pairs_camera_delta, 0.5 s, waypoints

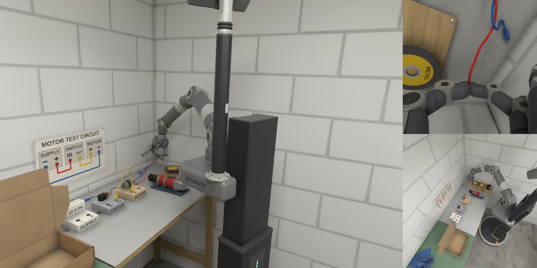R -309 161 1875, -23 83 50, -95 -31 9, 0, tips 0 -11 159, 30 103 173, 0 7 162, -30 95 176. Base. Camera 1561, 3 -98 -22

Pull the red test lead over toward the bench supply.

position x=+34 y=-40 z=+40 rotation rx=+5.0 ry=+0.3 rz=+1.1 thumb thumb_x=+0 thumb_y=+19 thumb_z=-14 index index_x=+0 index_y=+5 index_z=-3 middle middle_x=+0 middle_y=-31 middle_z=-26 ring ring_x=+0 ring_y=+0 ring_z=+0
